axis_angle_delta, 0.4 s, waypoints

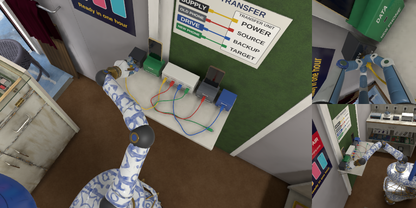R 689 282 47, 81 -3 -58, -58 5 -81, 0, tips 0 0 140, 11 3 145, -11 4 145. Base. Camera 127 -157 1089, 37 19 -91, 48 -88 1

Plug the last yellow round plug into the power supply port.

position: 0.7 -0.2 -0.3; rotation: -0.32 -0.78 -0.54 0.2; gripper: 0.2; thumb: 0.0 0.4 -0.2; index: -2.2 -0.9 -1.3; middle: 2.1 -1.0 -1.4
base: 0.0 0.0 0.0
